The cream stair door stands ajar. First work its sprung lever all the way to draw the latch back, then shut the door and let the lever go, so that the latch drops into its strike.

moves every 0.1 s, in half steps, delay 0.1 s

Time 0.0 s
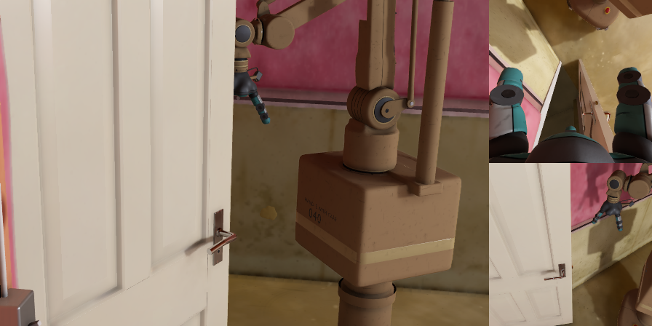C517 R494611727500600500542500409133t500420620i570540620m430540620e587519765

hold
R505502493503496501500t500504500i497498500m503498500
R509508479506492503500t500507500i494496500m506496500
R515514465512486505500t500510500i491495500m509495500
R521518455515482508500t500511499i491495499m509495499
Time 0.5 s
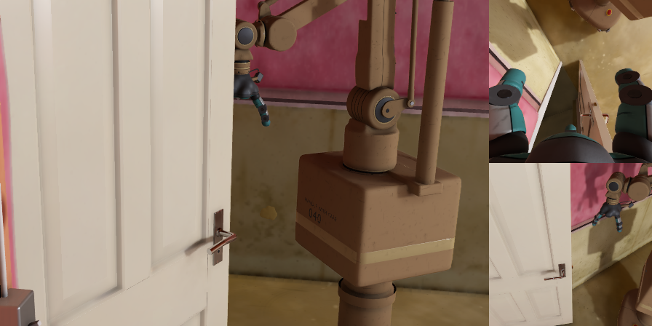C517 R495612724498600503545504411129t500425620i565537620m435537620e587519765

R528522447517478511500t500511499i491495499m509495499
R531524439518474513500t500511499i491495499m509495499
R532524436519472515500t500511500i491495500m509495500
R532526436520474517500t500511500i490494500m510494500
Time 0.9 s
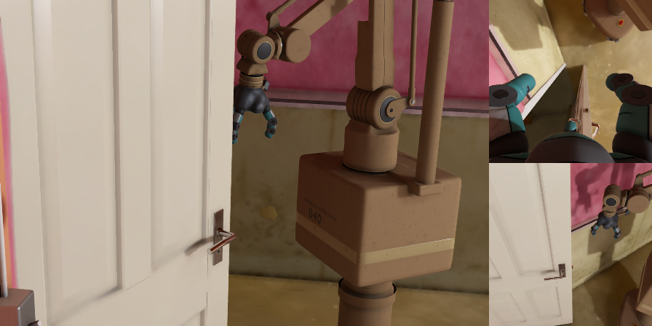C517 R501617713488598515559519421104t500438619i554531619m446531619e585519763

R532526436519474519500t500501500i497498500m503498500
R530526437519474519500t500507500i492495500m508495500
R529526435517474520500t500502500i499499500m501499500
R528526433516476521500t500505500i496498500m504498500
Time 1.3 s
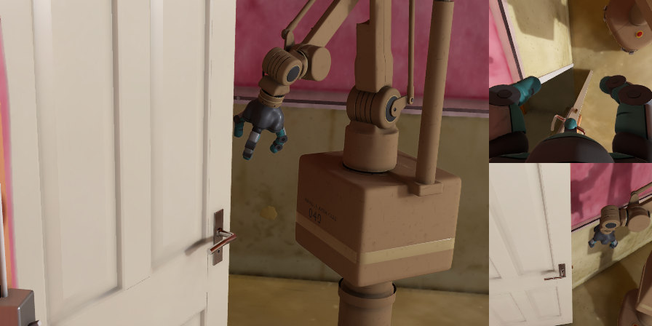C517 R507622699471592525568538438088t500445619i547527620m453527620e582520757

R530528432515476524500t500505499i494496499m506496499
R529530431515478524500t500512498i484491497m516491497
R527532427514478527500t500501500i499499500m501499500
R525532423512480527500
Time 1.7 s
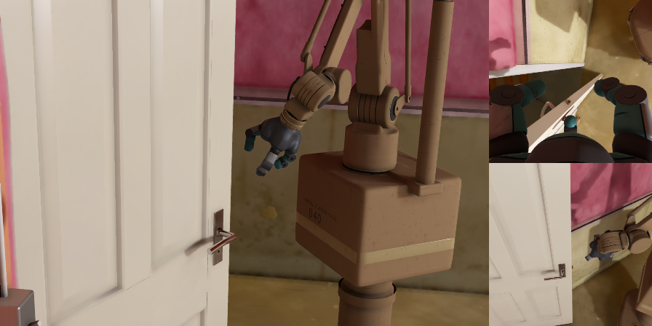C517 R513628685451582529569557455069t500453618i539522619m461522619e579522745

R523536418510482528500
R520540413511484530500
R513542409510486531500
R507544406509488529500
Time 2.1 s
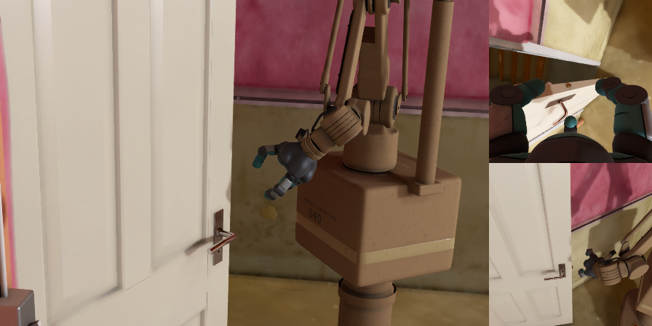C517 R518636667431567527559574469079t500450619i543525619m457525619e577530726

R498546406506492524500
R487548407504496520500
R478544415502500517500
R471538427501502511500
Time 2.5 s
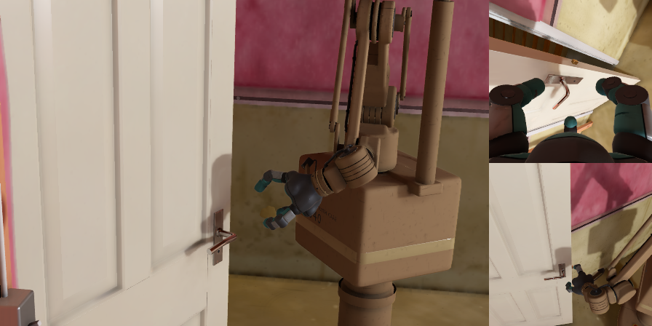C517 R517646648419552527547585475080t500449619i543525619m457525619e577545705

R470532443501504506500
R471526457
R475520466500502500500
R479514477
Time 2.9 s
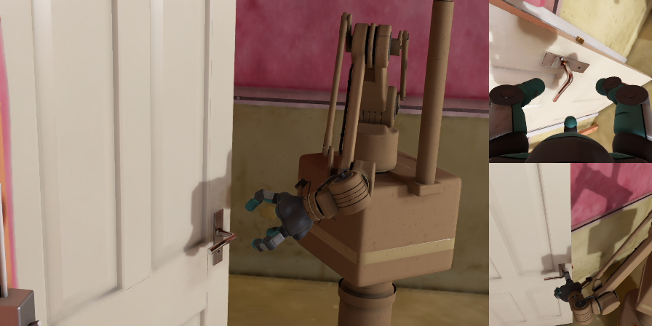C517 R511653636418549529543587475080t500449619i543525619m457525619e574558695

R486508487
hold
hold
hold
R501500502500502500500
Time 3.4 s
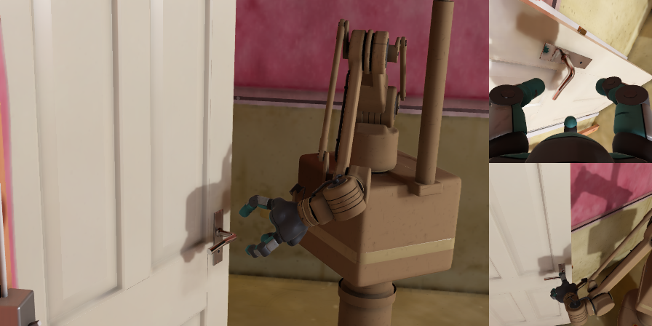C517 R508654634418549529543587474080t500449619i543525619m457525619e572561692

R496502500t500502500i498499500m502499500
R478508493t500505500i495497500m505497500
R457516487t500509500i492496500m508496500
R437526483t500511500i490494500m510494500
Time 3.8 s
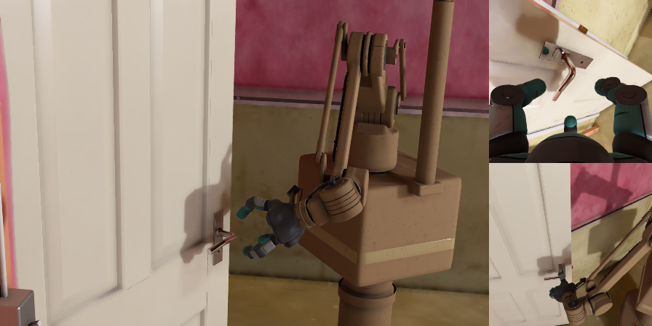C517 R506655633418549530543587474075t500452619i541524620m459524620e571563692

R426532484t500512500i490494500m510494500
R424534488t500511500i490494500m510494500
R429534494t500511500i489494500m511494500
R445532502t500509500i491495500m509495500
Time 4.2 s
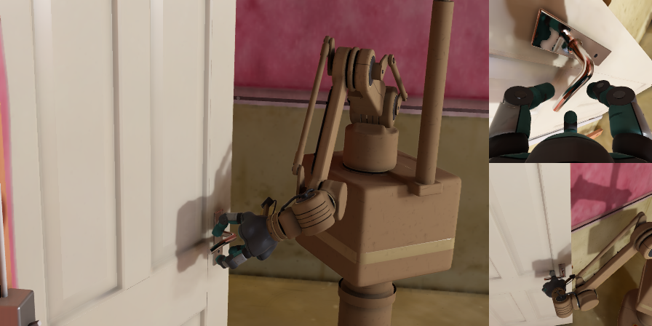C517 R490662630419549531543587474050t500465619i531518620m469518620e564571689

R464528505t500505498i493496497m507496497
R483530502t500501500i499499499m501499499
R499532498t500502500i498499500m502499500
R507530501508500494500t500502499i496498498m504498498
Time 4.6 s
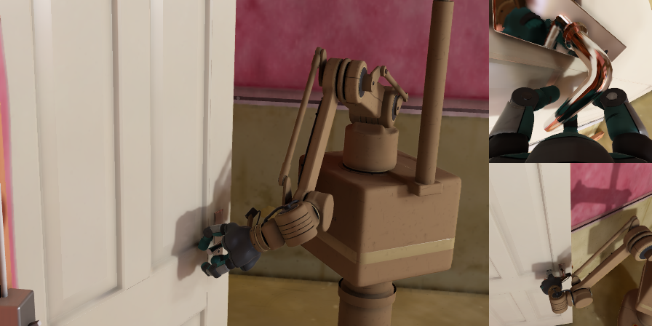C517 R484669630418549530543587474035t500471619i524514618m476514618e559578688

R512526505517500489500t500510495i487492492m513492492
R510524511526500484500t500501501i499500501m501500501
R511524512532500479500t500501500i499499500m501499500
R513524516534500478500t500506497i494497496m506497496
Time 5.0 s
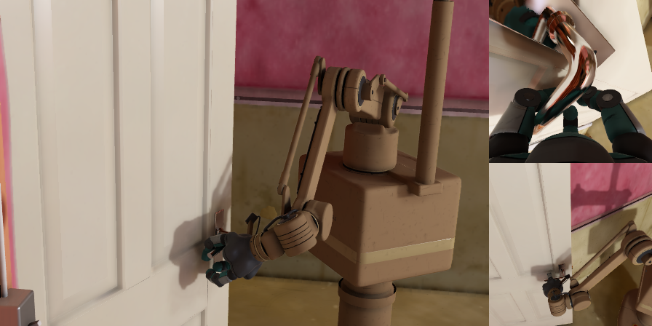C517 R486674631423551537550585486024t500475618i518511616m482511616e558583687

R512522519534500480500t500513492i486492488m514492488
R513524520534500480500t500511494i489493491m511493491
R514522522534500480500i494496496m506496496
R515518524534500480500t500502500i500500502m500500502
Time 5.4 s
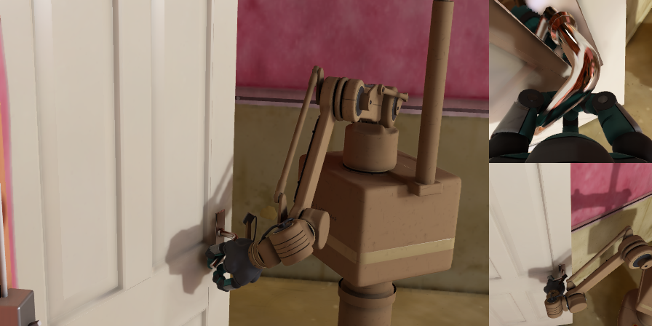C517 R488678635431552550563578506005t500483613i510506610m490506610e558589685

R515516524533500481500t500500501i502501502m499501502
R514516522526500484500t500498502i503502503m497502503
R512514519517500489500t500491506i512507508m488507508
R508512516511500494500t500490507
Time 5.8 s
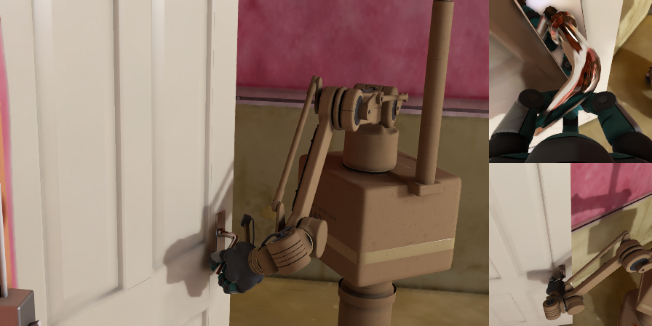C517 R491681639437549560572566521009t500480615i511507612m489506612e557594684

R507510512t500491505
R505510509t500496503i505503503
Rt500499501
Rt500501501
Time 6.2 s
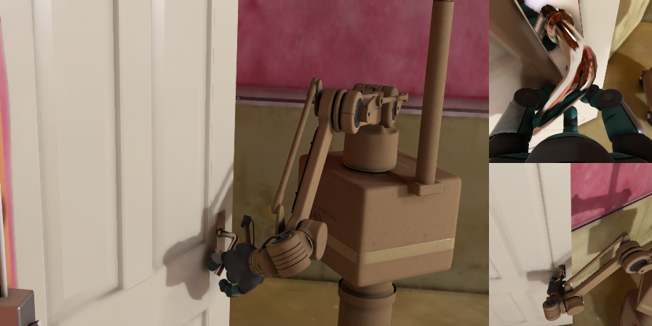C517 R491681639439549562574563523031t500470621i521512619m479512619e557596684

Rt500502500
R501510511t500503500
R494510514499496503500
R486510521499494503500t500504499
R471510531499492503500t500505499
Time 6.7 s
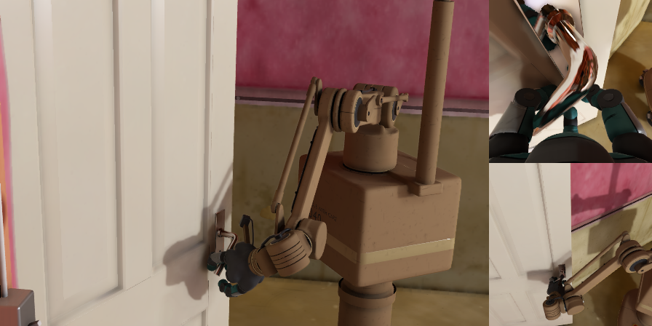C517 R491681640438549562574564523032t500471621i522513620m478512619e557595684

R458510540501488502500
R440510549501486502500t500505499
R427510554499482503500
R415510558499480503500t500504499
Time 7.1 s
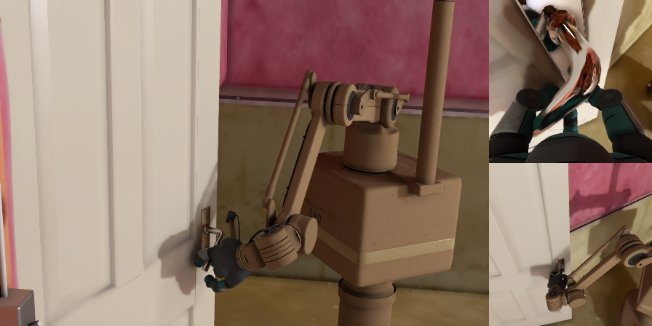C517 R481681646434549557572563529030t500474620i522513620m478512619e553592687

R409510559499480503500
R404510557499480503500t500503499
R402510554499478503500
R402510549499478503500
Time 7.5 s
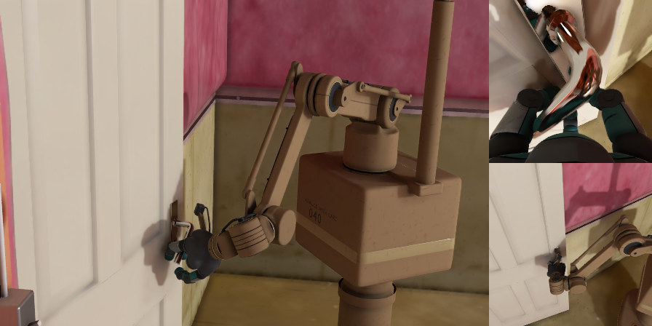C517 R462681655426549547567564538029t500475620i522513620m478513619e544588692

R403510544499478503500
R409510538499480503500
R418510534499482503500
R432510529499486503500
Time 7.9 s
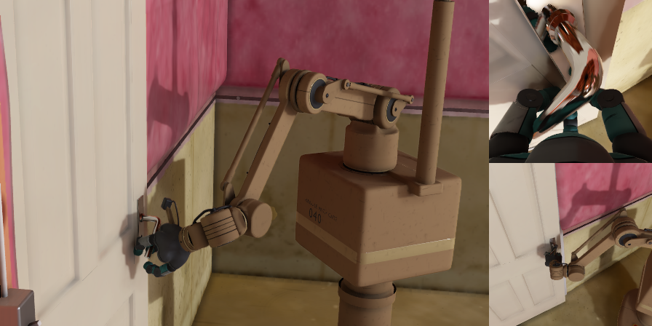C517 R443681661421549537561563547029t500475620i522513620m478513619e535587699

R447510523499488503500
R458510520499490503500
R468510517499492503500
R472510515497494504500
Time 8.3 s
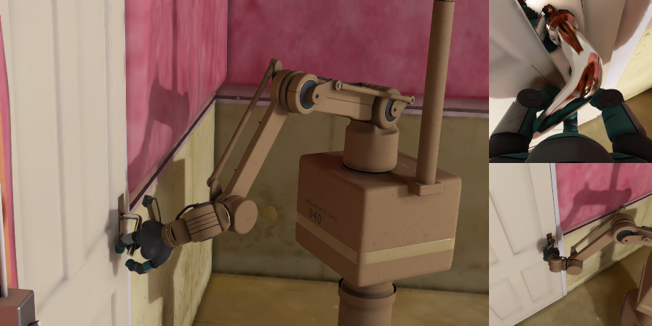C517 R433681664419549531558563551029t500475620i522513620m478513619e531589703

R476510515497494504500
R478510514499494503500t500502499
R482510514
hold
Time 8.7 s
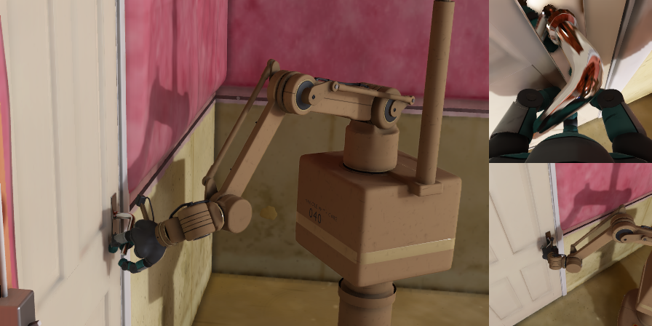C517 R429681664418549529556564553029t500475619i522513620m478513619e529589704

hold
Rt500500501
R494504505t500496500i504502500m496502500
R493498499495500503500t500491500i507504500m493504500
R493494490481498503500t500485500i509505500m490505500
R494490485469498505500t500479501i511506500m489506500
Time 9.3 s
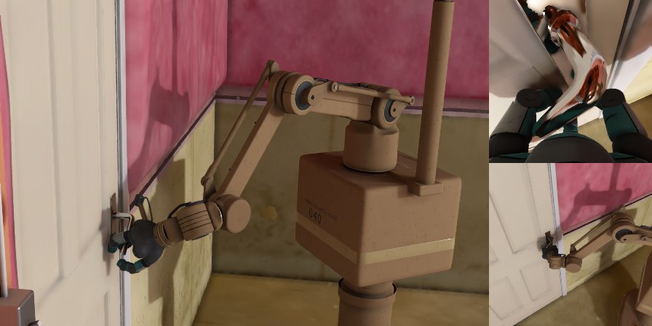C517 R428681664417549528556564552032t500476617i524514619m476514619e529590704

R492490481462500504500t500474502i511506500m489507501
R490490481462500504500t500472501i511506500m489506500
R490488481462500504500t500472502
R490486481462500504500t500473502m495503500
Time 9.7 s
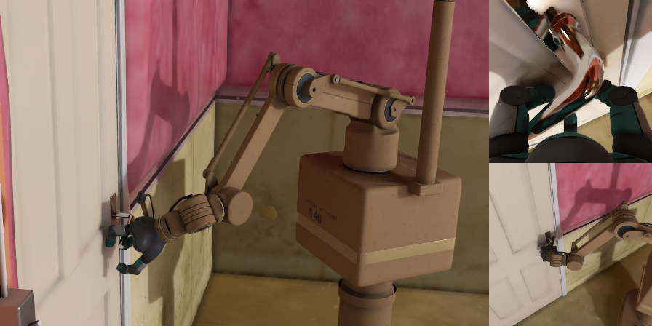C517 R429678659416552516554576536057t500464615i535520619m465520620e529585706

R492482481460500505500t500473503
R495480482462500504500t500474503
R497482486465502502500t500475504
R496482488470502502500
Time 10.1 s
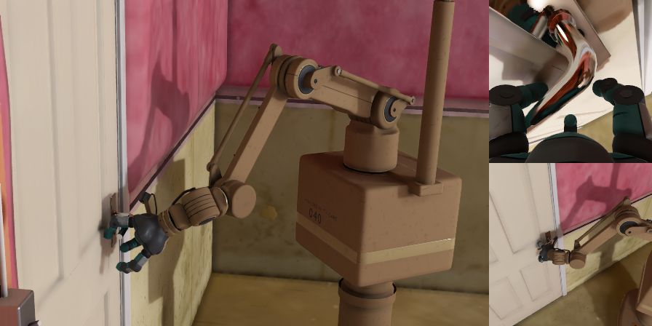C517 R430675655414551502551585513071t500454615i540523620m460523619e530580707

R493480490474502502500t500479503
R490476494478500500500t500481502
R491468500t500483502
R497460506495500498500t500484501
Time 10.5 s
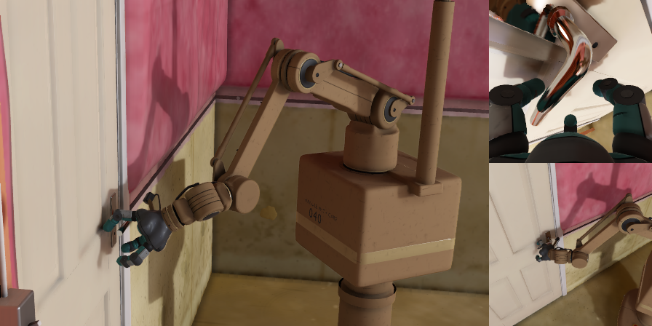C517 R431671652413549493549587496074t500450619i540523620m460523620e531576708

R514456509t500485501
R534454509t500487501
R561450509t500493500
R583448508t500510500
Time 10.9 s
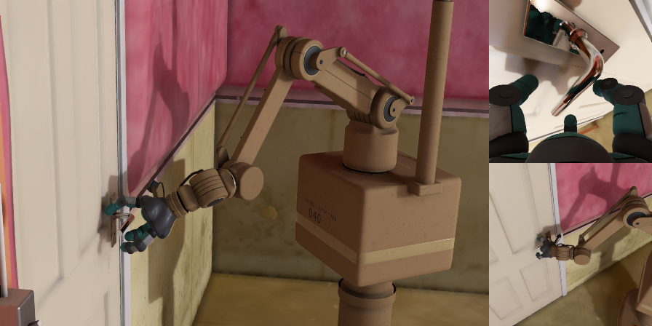C517 R434663654413549492549587494082t500438621i540523620m460523620e534568710

R587450506t500516499
R577458505t500515498
R558468503
R539476505t500504499
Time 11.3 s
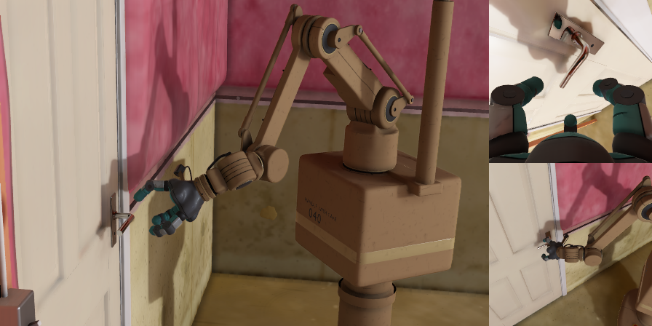C517 R451653655413549492550587494074t500449621i540523620m460523620e544555712

R518488504
Rt500501500
R500498500
R500498500
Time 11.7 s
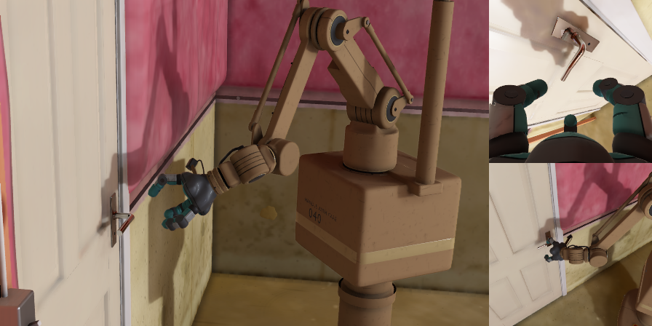C517 R456650655413549492550587494072t500453619i540523620m460523620e547551713

hold
hold
hold
hold
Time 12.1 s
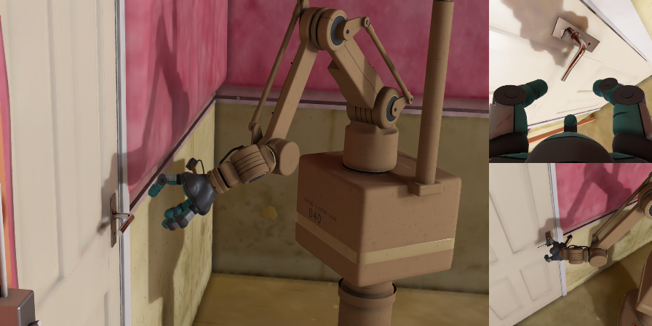C517 R456650655413549492550587494072t500453619i540523620m460523620e547551713

hold
hold
hold
hold
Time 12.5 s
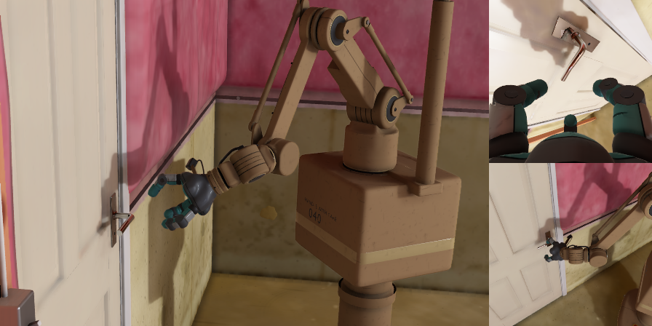C517 R456650655413549492550587494072t500453619i540523620m460523620e547551713

done
